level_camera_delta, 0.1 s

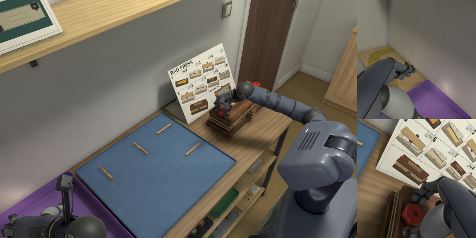R 207 907 1020, 0 100 0, -50 0 86, 49, tips 15 15 124, 24 79 126, 6 79 125, -10 40 66, -22 39 59. L -335 608 330, -32 65 69, 93 7 36, 96, tips 15 12 123, 21 -106 124, 4 -106 125, -13 -107 122, -28 -104 102. Camera 1029, -1 68 73, 100 1 0

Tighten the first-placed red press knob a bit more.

R500500500499482500501t500500500m500500500r500500500l500500500 L500500500500500500500
